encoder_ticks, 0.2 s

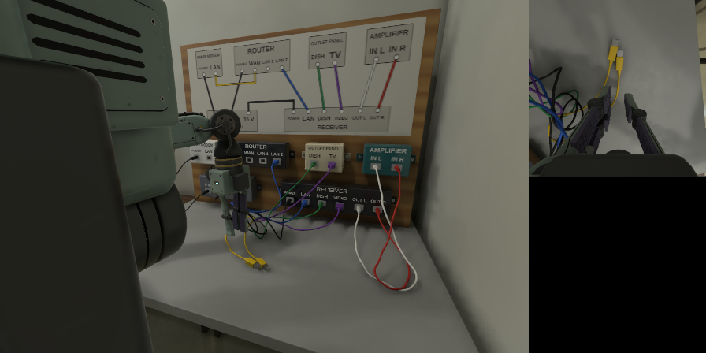R joints -76 92 76 133 -104 -96 52, 559 44 864, -2 -6 -100, -94 34 0, 21. Torso joints 610. Base. Camera 80 -220 1130, 90 35 -25, 35 -94 -2
1181,3099,2917,3561,867,957,2637,21,610,0,0,2048

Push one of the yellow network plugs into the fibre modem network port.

1176,3096,2942,3570,888,972,2643,21,607,0,0,2048
